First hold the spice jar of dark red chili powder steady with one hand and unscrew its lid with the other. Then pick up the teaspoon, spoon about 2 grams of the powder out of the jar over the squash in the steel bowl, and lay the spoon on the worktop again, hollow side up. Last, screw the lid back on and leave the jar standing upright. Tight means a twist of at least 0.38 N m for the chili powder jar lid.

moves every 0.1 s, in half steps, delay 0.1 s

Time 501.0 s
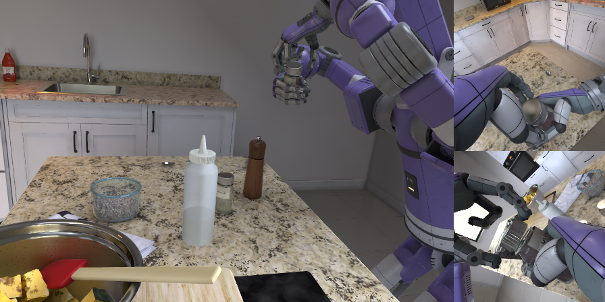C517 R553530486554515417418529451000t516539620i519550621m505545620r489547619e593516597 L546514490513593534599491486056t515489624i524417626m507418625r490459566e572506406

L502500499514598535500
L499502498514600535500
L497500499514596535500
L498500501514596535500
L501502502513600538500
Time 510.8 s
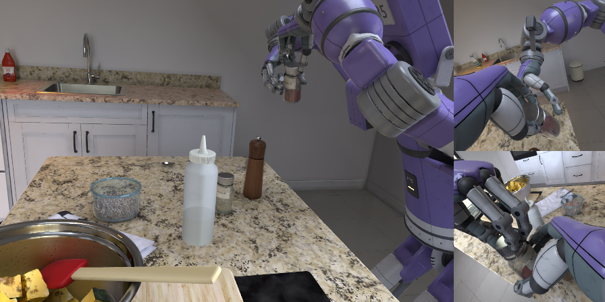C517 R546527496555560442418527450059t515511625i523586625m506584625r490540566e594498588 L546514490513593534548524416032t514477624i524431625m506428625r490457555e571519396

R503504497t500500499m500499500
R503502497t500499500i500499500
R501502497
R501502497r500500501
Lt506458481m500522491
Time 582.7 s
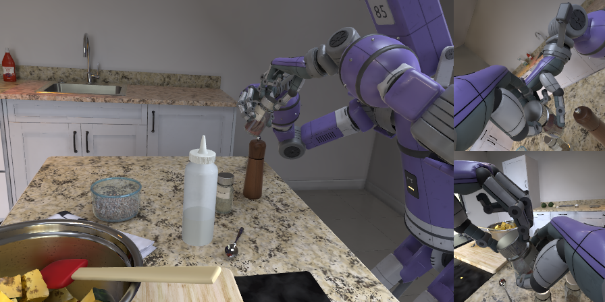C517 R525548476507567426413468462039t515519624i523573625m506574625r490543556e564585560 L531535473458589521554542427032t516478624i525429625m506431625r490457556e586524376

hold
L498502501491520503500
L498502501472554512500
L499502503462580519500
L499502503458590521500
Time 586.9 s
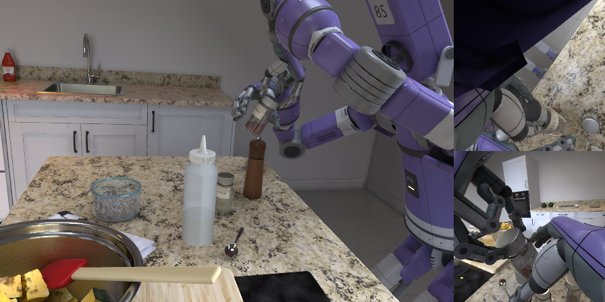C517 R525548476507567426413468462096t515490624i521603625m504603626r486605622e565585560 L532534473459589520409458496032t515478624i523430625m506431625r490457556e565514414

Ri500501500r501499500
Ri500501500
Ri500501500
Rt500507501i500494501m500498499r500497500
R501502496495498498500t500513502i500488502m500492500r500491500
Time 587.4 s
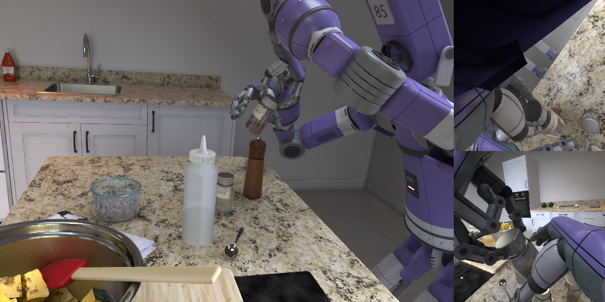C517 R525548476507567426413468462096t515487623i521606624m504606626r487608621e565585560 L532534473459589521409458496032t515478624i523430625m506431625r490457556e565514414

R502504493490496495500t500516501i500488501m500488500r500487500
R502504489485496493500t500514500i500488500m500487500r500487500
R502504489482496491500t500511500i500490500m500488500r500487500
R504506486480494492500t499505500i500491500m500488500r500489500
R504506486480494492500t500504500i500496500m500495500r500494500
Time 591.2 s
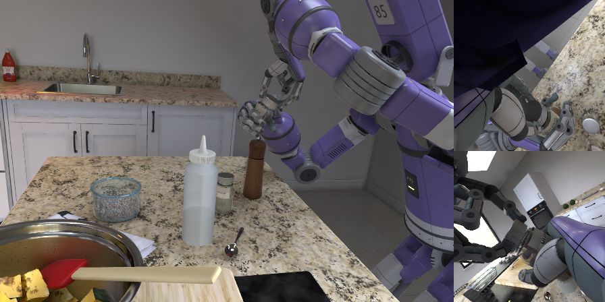C517 R528550465529526408412469463015t515529625i522562626m504556626r488556622e576602547 L532534473459589521409458496032t515478624i523430625m506431625r490457556e565514414

Rt502517495i499490497m500497498r500498499
Rt504533487i499481493m501494495r501496498
Rt506542478i499476488m501489493r501494497
Rt504534482i499481491m501492495r501493497
Rt504530485i499486494m500496498
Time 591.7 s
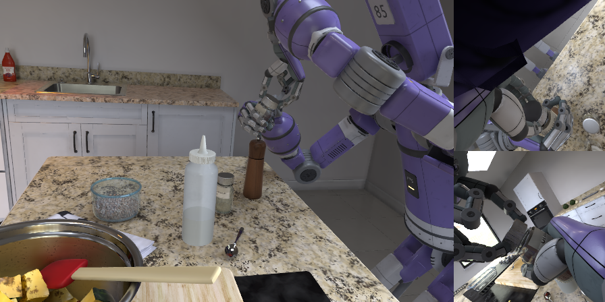C517 R529550465529526408412469463000t516540621i521553622m505547621r488552620e576602547 L532534474459589521409458496032t515478624i523430625m506431625r490457556e565514414

Rt503529485
hold
hold
hold
hold
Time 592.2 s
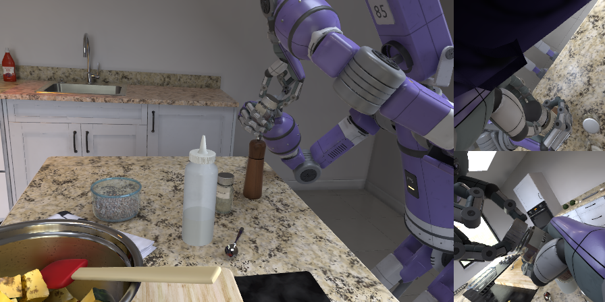C517 R529550465529526408412469463000t516540621i522552622m504545620r488549619e577602547 L532534474459589521409459496032t515478624i523430625m506431625r490457556e565514414

hold
hold
Lt501477494i499512497m500510497
Lt501500500i500501500m500501500
Lt500501500i500499500m500499500
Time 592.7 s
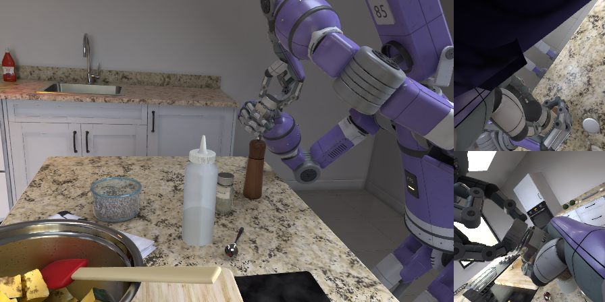C517 R529550465529526408412469464000t516540621i522552622m504545620r488549619e577602547 L532534474459589521409458496033t514479624i523430625m506431625r490457556e565514414

Lt501501500i500498500m500498500
Lt500500499i500497500m500498500
Lt501501500i500497500m500497500
Lt501507500i500492500m500492500r500501504
Lt501511500i500489500m500489500r500501505
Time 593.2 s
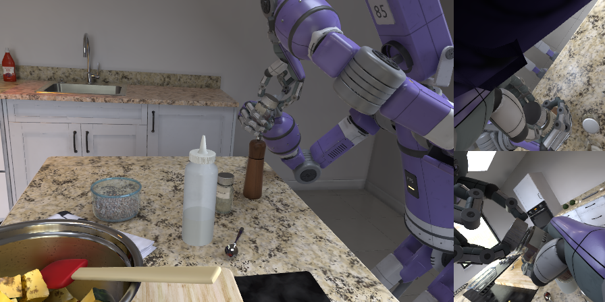C517 R529550465529526408412469464000t516540620i522552622m504545620r488549619e576602547 L532534473459589521409458496040t514482624i523426625m506428626r490457556e565514414

Lt501508500i500492500r500501505
Rt502529486i498488495r501496498 Lt500503500i500497500r500501505
Lt500499500m501499500r500501505
Lt500498500r500501504
L500500500509480495500e509494482
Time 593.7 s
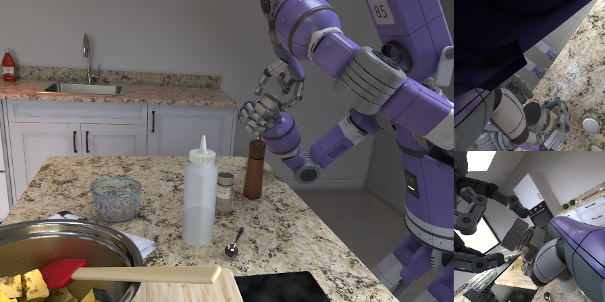C517 R528550465529526408412469464000t516540621i519552622m504545620r489548618e577602547 L532534473459589521409458496057t515490624i523417625m506418626r490459564e565514414

L500500500525446487500r500501501e519496451
Ri501487495r500498499 L499498498537420483500
L501498497542412481500
L499500498544412479500
L499500498544410479500
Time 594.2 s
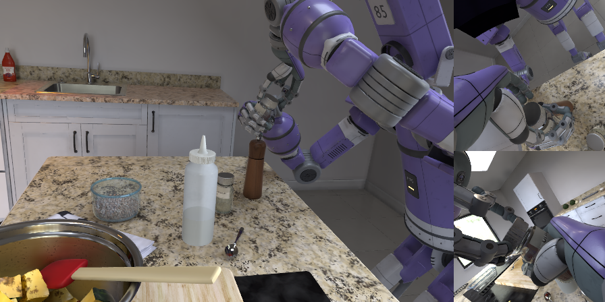C517 R528550465529525408412469463000t516540620i520552622m504545620r488549618e576602548 L532534473458589520425478438056t515489624i523418625m507418626r490460566e569516401

L500500500544410481500
L502498499544410481500
Rt501529486 L502500499544412481500e558504434
L500500500542414481500
L502498499540418482500
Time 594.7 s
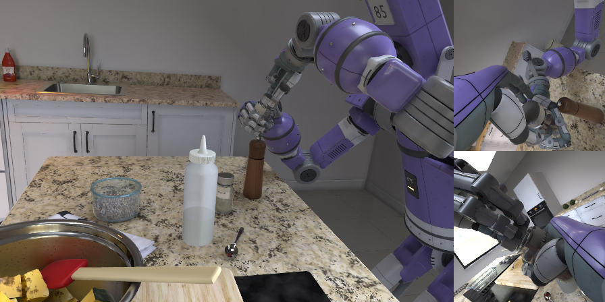C517 R528550465529525408412469463000t515540620i520552622m504545620r488549618e576602547 L531534473458589519497520402056t515489624i523418625m507418626r490460566e581522382

L503498501538424483500
L503500501537428483500
L501500502535428484500e499496503
L500500500537424483500
L497500499538420483500
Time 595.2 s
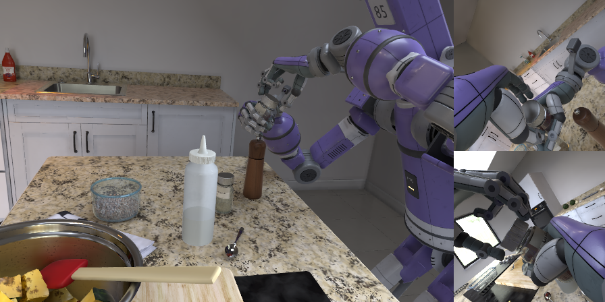C517 R529550465529525408412469463000t515540620i520552622m504545620r488549618e576602547 L532534473459589520562543434056t515489624i523418625m507418626r490460566e589517376

L498498501540414480500
L501498502533432485500
L501498502515468495500
hold
L499500498t500499500m500501500
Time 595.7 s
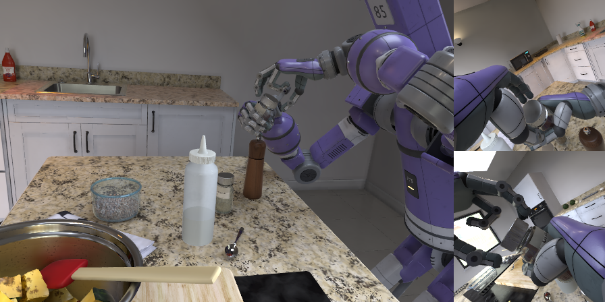C517 R528550465529525408412469463000t515540620i520552622m504545620r488549618e576602547 L532534473458588521588545486056t515489624i523418625m507418626r490460566e582513384

Lt500495500i500505500m500505500
hold
Lt500495500i500505500m500506500
Lt500496500i500505500m500506500
Lt500496500i500505500m500506500
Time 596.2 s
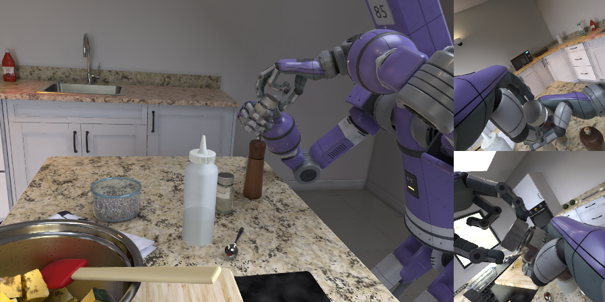C517 R529550465529525408412469463000t515540620i520552622m504545620r488549618e576602547 L532534473458589520588545486046t515484624i523423625m507424626r490460566e582513385

Rt501528486 Lt500496500i500505500m500506500
Lt500496500i500505500m500501499
Lt500496500i500499500
Lt499500500i501500500m500502499
Lt501483496i499509498m499511497r500500499
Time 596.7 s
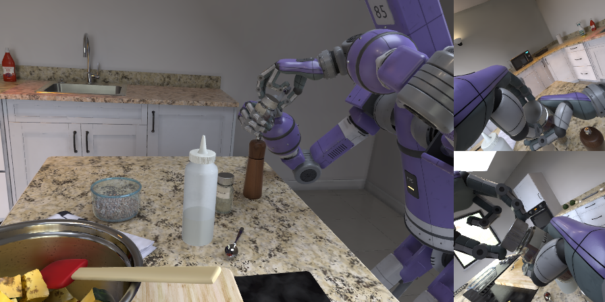C517 R529550465529526408412469464000t515540620i520552622m504545620r488549618e577602547 L531534473458589520588545486038t515480624i523426625m507427625r490460566e582513385

Lt503468490i498519496m499519494r500500497
Lt504464487i498520495m499520493
Lt503464487r500500497
Lt504462486i498521494m500520493r500500497
Lt504462485m500521492
Lt504461484i497522493r500500497
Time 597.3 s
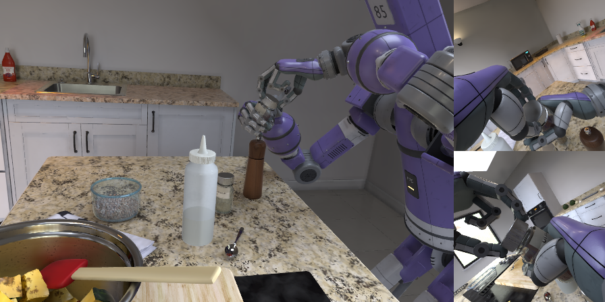C517 R529550465529526408412469464000t515540620i520552622m504545620r488549618e576602547 L531534473458589520588545486033t515477624i524429625m506430625r490460562e582513385

Lt505458482i496523493m498523491r500499497
L500500500489524504500
L500500500472560512500r500499498
L499500498463580517500r500499498
Rt500528487i500489496r500496498 L499500498462584519500e533516466
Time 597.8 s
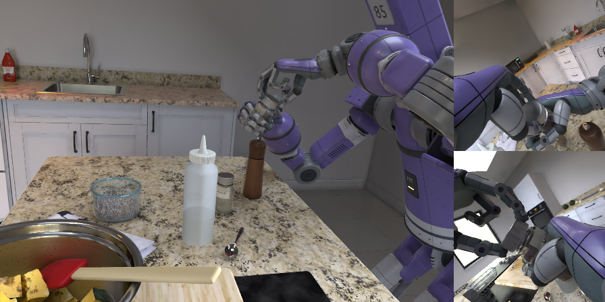C517 R529550466529525408412469464000t515540620i520552622m504545620r488549618e577602547 L531534473459589520582546465032t516477624i523429625m504431625r490459558e584516381

L500500500464580519500
L499498503466576518500r500499499
Rr501498499 L498498501465576516500e485510507
L498500501464580519500
L498500501460584520500
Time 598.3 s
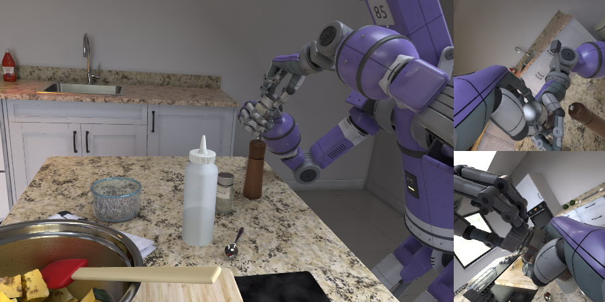C517 R529550465529526408412469464000t514540621i521552622m504545620r488548618e576602547 L531534473459589520527533410032t516477624i523429625m504431625r490458556e587519377

L499502503460586520500e449506549
L499500503460586520500t503458482i498524492m501521491
L501498502464578519500
L501498502469564515500
L501500502475552513500
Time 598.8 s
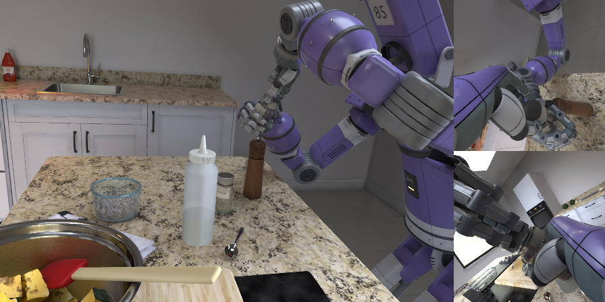C517 R528550465529526408412470464000t514540621i521552622m504545620r489549618e576602548 L531534474459589521453498412032t516477624i524429625m504431625r490457556e574521390

L501500502478544510500
L500500500480542509500e484480539
L500500500480542509500t502458482m501521491
L500500500480542511500
L500502500480542511500
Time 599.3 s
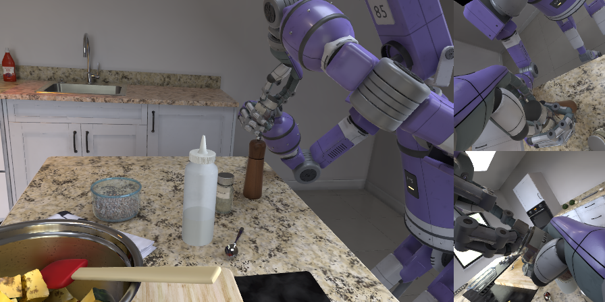C517 R528550465529526408412469464000t514540621i521552622m504545620r489549618e576602548 L531534474459589521422477442032t516477624i524429625m505431625r490457556e569517401

Rt502528487r500498499 L503500501480542509500
L502500499478542510500
L500500500482536508500t495458481m500518492e498478530
L499500498487526506500
R500500500500500500500 L501500497504494499500t489458482e498508494
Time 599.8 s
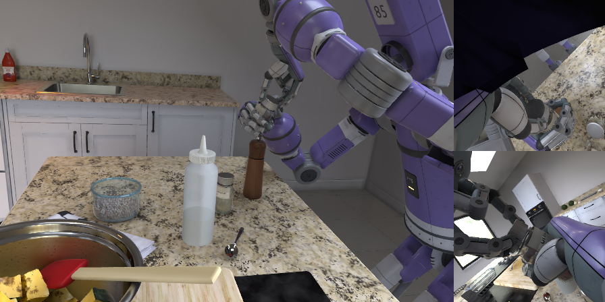C517 R528550465528526408412469465000t514540621i521552622m504545620r489549617e577603547 L531534474459589521410463478031t526477624i523428625m505434625r490457556e566513411

Lt488459482
L499500498t487459482
L500500500498500501500
hold
Lt488459481
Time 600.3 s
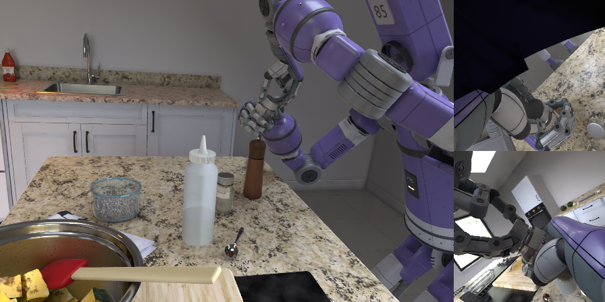C517 R528550465527525407411469466000t514540621i521551622m504545620r489549617e577603547 L531534474459589521410464474031t523477624i523428625m505433625r490457556e566515410

hold
hold
hold
Rt503529486i499490496r500499500
hold
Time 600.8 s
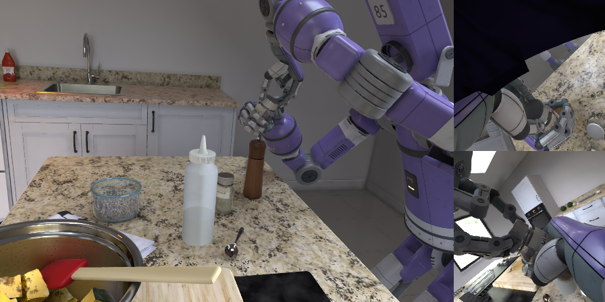C517 R528550465527525407411469466000t514540621i521551622m504545620r489549617e577603547 L531534474459589521410464473031t521477624i523428625m505433625r490457556e566515410

hold
L500500500494510502500
L500500500493514504500t488459481m501518492e504484507
L503500501493516504500
L502498499493516504500e503482509
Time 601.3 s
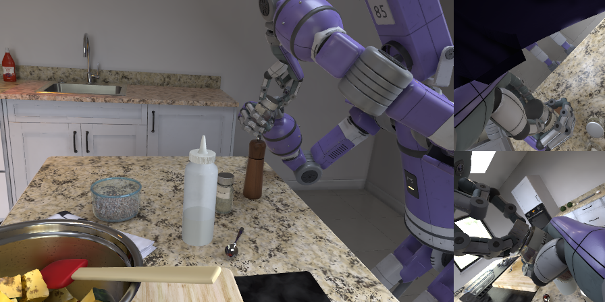C517 R528550465526525407411469466000t515540621i522551622m504545620r488549618e577603547 L531534474458588521410463478031t521477624i523428625m505433625r490457556e566513410

R500500500500500500500 L500500500502496499500
hold
hold
hold
L500500500
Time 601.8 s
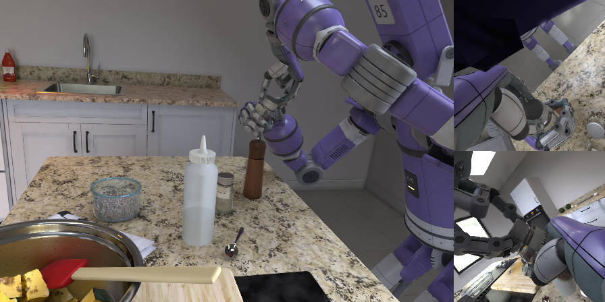C517 R528550465525525406411468468000t515540621i522551622m504545620r488549618e578603547 L531534474458588521410464476031t520477624i523428625m505432625r490457556e567512409

hold
hold
Lt493471490i499516496m500512495
Lt497493499i500504499m500503499
Lt500501500i500499500m500499500
Lt498502500i500499500m501499500
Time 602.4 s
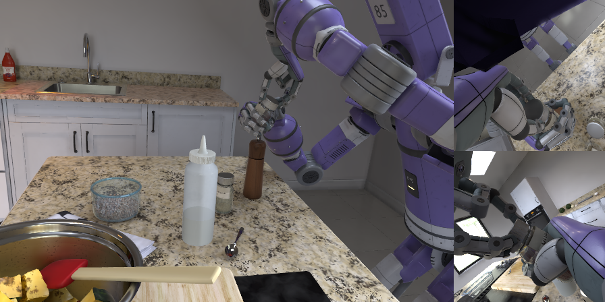C517 R528550465525525406411468468000t515540621i522551622m504545620r488549618e578603547 L531534474458588521410464476032t522477624i523427625m504432625r490457556e567512409

Lt497502500i500499500m501498500
Lt498502500i500498500m500497500
L500500500498502501500t497506500i500494500m500491500r500501502
Lt496509500i500489500m501486500r500501505
Lt496507500i501492500m501490500r500503506
